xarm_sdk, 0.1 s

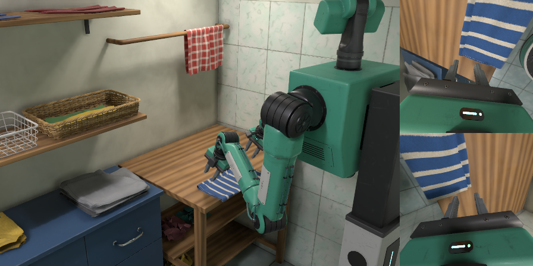R 601 -168 97, 45 7 -89, 88 12 45, 39. L 557 118 94, 44 6 -90, -88 -14 -45, 39. Base. Camera -576 1069 894, 73 -57 -38, -62 -78 0
right.set_servo_cartesian([600.7, -167.8, 96.5, 153.1, -0.2, 98.0])
right.set_gripper_position(300)
left.set_servo_cartesian([557.4, 117.9, 93.6, -153.5, -0.3, -81.2])
left.set_gripper_position(301)
base.move(0.0, 0.0, 0.0)

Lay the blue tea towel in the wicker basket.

right.set_servo_cartesian([576.1, -171.9, 94.9, 145.5, -0.8, 98.1])
right.set_gripper_position(323)
left.set_servo_cartesian([532.8, 113.9, 92.1, -146.0, -0.3, -81.3])
left.set_gripper_position(324)
